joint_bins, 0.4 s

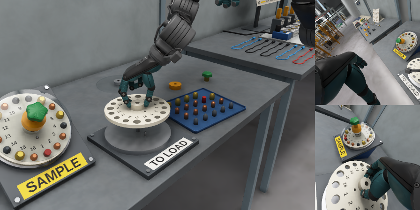R joints 19 12 -39 88 -17 -92 85, 535 -158 129, 2 0 -100, 64 -76 1, 31, tips 15 23 124, 24 69 125, 6 68 125, -10 42 56. L joints 27 -7 -20 122 -11 -115 15, 499 94 436, 0 0 -100, -100 0 0, 96, tips 15 12 123, 21 -106 124, 4 -106 125, -13 -107 122. Torso joints 562. Base. Camera 1038 378 507, -65 -60 -47, -68 73 1

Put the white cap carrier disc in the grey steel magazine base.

127 127 128 122 127 133 130 43 128 128 128 128 128 128 128 128 128 128 128 128 128 128 128 128 128 128 128 255 128 128 128 128 128 128 128 128 128 128 128 128 128 128 128 128
